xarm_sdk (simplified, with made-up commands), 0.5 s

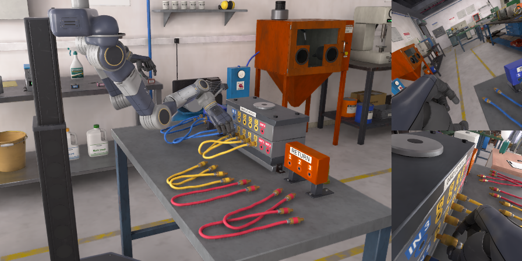R 598 -98 929, 41 2 -91, 5 -100 0, 6, tips 16 32 123, 16 61 125, 7 46 62, -10 43 56, -22 42 51. L 395 453 1105, 37 -20 -91, -93 -17 -34, 19, tips 15 -23 124, 15 -71 125, 6 -43 74, -10 -40 66, -21 -39 60. Base. Camera -101 -1489 1445, 34 89 -31, 93 -36 0
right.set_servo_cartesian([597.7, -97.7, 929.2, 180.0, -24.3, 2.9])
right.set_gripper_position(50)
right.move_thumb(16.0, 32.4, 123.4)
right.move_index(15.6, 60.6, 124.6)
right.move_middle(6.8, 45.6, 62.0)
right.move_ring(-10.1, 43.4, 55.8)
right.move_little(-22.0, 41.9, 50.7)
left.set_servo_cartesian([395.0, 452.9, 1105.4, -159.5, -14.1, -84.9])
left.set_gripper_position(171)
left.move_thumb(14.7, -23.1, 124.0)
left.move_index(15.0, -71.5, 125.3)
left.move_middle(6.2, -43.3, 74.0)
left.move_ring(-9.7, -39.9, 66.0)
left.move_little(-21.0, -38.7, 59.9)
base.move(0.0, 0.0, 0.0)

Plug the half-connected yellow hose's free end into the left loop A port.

right.set_servo_cartesian([599.4, -96.5, 930.4, 180.0, -24.3, 2.4])
right.set_gripper_position(0)
right.move_thumb(18.5, 46.2, 119.0)
right.move_index(18.0, 46.7, 119.5)
right.move_middle(6.8, 45.6, 63.0)
right.move_ring(-10.2, 43.7, 55.6)
right.move_little(-21.6, 41.9, 50.7)
left.set_servo_cartesian([394.8, 452.8, 1105.5, -159.5, -14.0, -84.9])
left.set_gripper_position(172)
left.move_thumb(14.8, -23.0, 124.1)
left.move_index(14.9, -71.5, 125.2)
left.move_middle(6.1, -43.5, 73.7)
left.move_ring(-9.8, -39.9, 65.9)
left.move_little(-20.7, -38.6, 59.9)
